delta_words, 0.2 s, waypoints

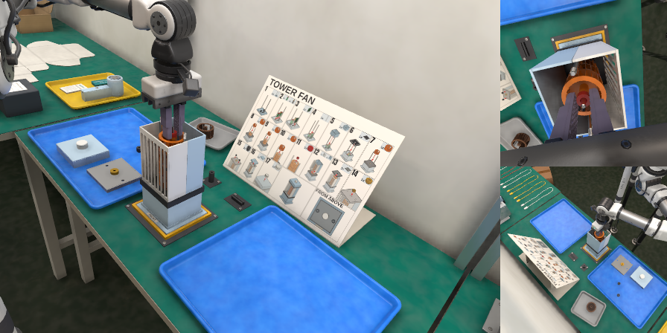R -116 374 662, 1 100 1, -70 2 -72, 17. Base. Camera 607, 7 56 83, 99 -13 0

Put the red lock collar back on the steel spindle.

R down 16 tipaway 0 close 16 B500500500
